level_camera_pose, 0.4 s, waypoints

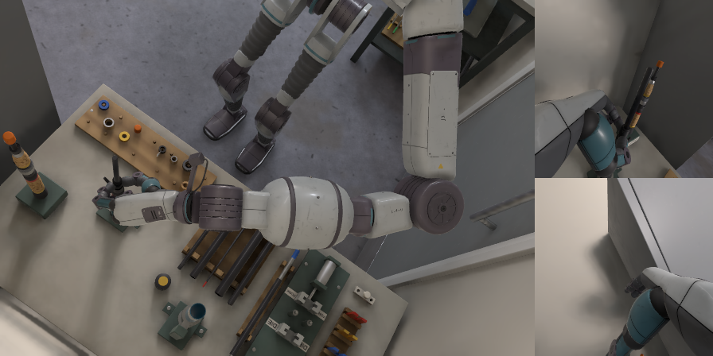R -150 474 576, 21 43 -88, -91 -25 -34, 119, tips 21 -14 152, 30 130 154, 6 130 155. L -64 1009 333, -44 67 59, 81 2 58, 2, tips 22 -42 134, 27 -73 137, 9 -55 79. Camera 1957, 23 91 34, 97 -25 0
R462619394521543412409475466119t500500500i500500500m500500500 L484752333456567559581502558002t500500500i500500500m500500500

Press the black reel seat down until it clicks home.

R463619394 L484752333455567559581503558005t501502500i502497500
